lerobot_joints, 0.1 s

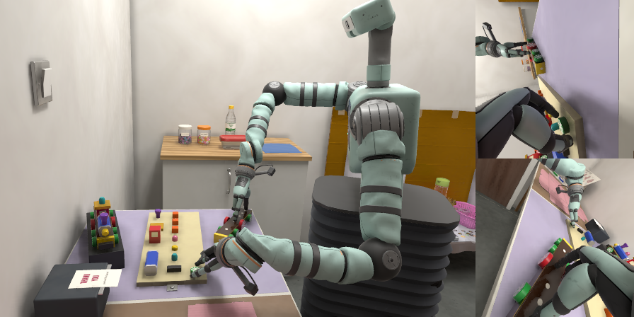R joints 98 20 -111 92 78 -19 28, 392 112 38, 0 0 -100, 12 99 0, 58, tips 13 -11 103, 13 82 105, 6 36 62. L joints -5 26 28 100 104 -82 -101, 415 427 25, 76 11 -64, -16 99 -3, 20, tips 13 -17 105, 13 -62 106, 5 -36 62. Torso joints 260. Base. Camera 145 1145 517, 24 -93 -27, -96 -26 5
{"right_j1.pos": 97.7, "right_j2.pos": 20.2, "right_j3.pos": -110.7, "right_j4.pos": 92.5, "right_j5.pos": 77.6, "right_j6.pos": -18.5, "right_j7.pos": 28.3, "right_grip.pos": 71, "right_thumb_x.pos": 12.6, "right_thumb_y.pos": -11.0, "right_thumb_z.pos": 103.0, "right_index_x.pos": 12.9, "right_index_y.pos": 82.0, "right_index_z.pos": 105.3, "right_middle_x.pos": 5.6, "right_middle_y.pos": 36.2, "right_middle_z.pos": 62.1, "left_j1.pos": -4.9, "left_j2.pos": 26.4, "left_j3.pos": 28.2, "left_j4.pos": 100.4, "left_j5.pos": 104.0, "left_j6.pos": -81.6, "left_j7.pos": -100.9, "left_grip.pos": 25, "left_thumb_x.pos": 12.8, "left_thumb_y.pos": -16.6, "left_thumb_z.pos": 104.7, "left_index_x.pos": 13.1, "left_index_y.pos": -62.1, "left_index_z.pos": 105.6, "left_middle_x.pos": 5.4, "left_middle_y.pos": -36.3, "left_middle_z.pos": 62.3, "t1.pos": 260.4, "forward.pos": 0.0, "left.pos": 0.0, "turn_left.pos": 0.0}

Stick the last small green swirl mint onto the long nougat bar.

{"right_j1.pos": 98.2, "right_j2.pos": 19.2, "right_j3.pos": -111.7, "right_j4.pos": 91.7, "right_j5.pos": 79.4, "right_j6.pos": -19.0, "right_j7.pos": 27.5, "right_grip.pos": 67, "right_thumb_x.pos": 12.6, "right_thumb_y.pos": -11.2, "right_thumb_z.pos": 103.3, "right_index_x.pos": 13.2, "right_index_y.pos": 74.1, "right_index_z.pos": 107.2, "right_middle_x.pos": 5.6, "right_middle_y.pos": 37.0, "right_middle_z.pos": 61.4, "left_j1.pos": -4.8, "left_j2.pos": 26.4, "left_j3.pos": 28.2, "left_j4.pos": 100.3, "left_j5.pos": 104.0, "left_j6.pos": -81.6, "left_j7.pos": -100.9, "left_grip.pos": 24, "left_thumb_x.pos": 12.8, "left_thumb_y.pos": -17.6, "left_thumb_z.pos": 104.7, "left_index_x.pos": 13.1, "left_index_y.pos": -61.1, "left_index_z.pos": 105.6, "left_middle_x.pos": 5.4, "left_middle_y.pos": -36.4, "left_middle_z.pos": 61.8, "t1.pos": 260.0, "forward.pos": 0.1, "left.pos": -0.1, "turn_left.pos": 0.0}
